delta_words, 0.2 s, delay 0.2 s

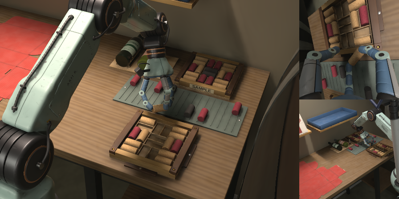R 63 841 1026, 13 84 -52, -32 54 78, 55, tips 0 -35 146, 31 17 147, -31 18 147. Base. Camera 915, 2 62 78, 100 -3 0

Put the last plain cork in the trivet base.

R left 29 down 1 near 39 tipaway 4 cw 17 tipleft 4 close 15t500500500i496499499m504499499 B500500500
